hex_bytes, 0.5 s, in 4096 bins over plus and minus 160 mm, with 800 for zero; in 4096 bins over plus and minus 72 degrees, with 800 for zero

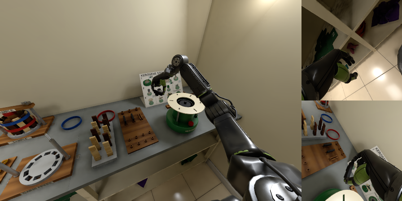R 47 322 565, -2 100 0, -83 -1 56, 38, tips 15 10 125, 14 81 125, 6 45 63, -10 42 56, -22 42 51. L -375 928 -26, -14 97 -19, 32 -14 -94, 30, tips 15 -24 124, 23 -69 125, 6 -69 125, -10 -40 66, -21 -39 59. Base. Head -22 35. Camera 1439, 0 57 82, 100 0 0

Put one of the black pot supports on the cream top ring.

6174457B97FD80B5C6C2E8008008008008008008008008008008008008008008008058027FB800800800AE9800800800800800800800800800800800800800800800800800800800800
